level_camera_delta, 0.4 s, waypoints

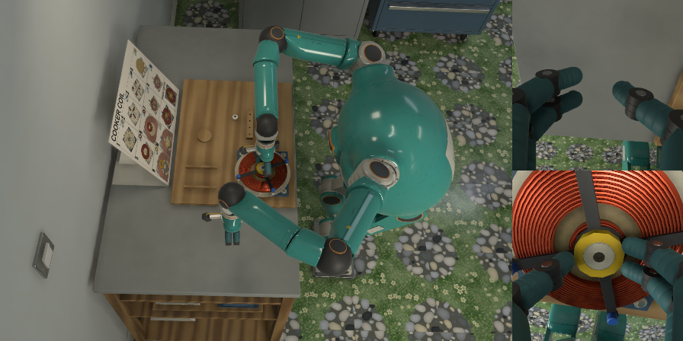R 89 1487 900, 1 100 -1, -24 1 97, 40, tips 0 -29 146, 12 29 147, -12 29 146. L -11 1407 619, 1 100 0, -4 0 100, 26, tips 0 22 145, 12 -21 146, -12 -21 146. Base. Camera 1552, 4 86 51, 100 -4 0

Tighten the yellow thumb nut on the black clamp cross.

R501500500498407500507t500496500i500503500m500503500 L500500500500500500499t500500500i500500500m500500500 B500500500
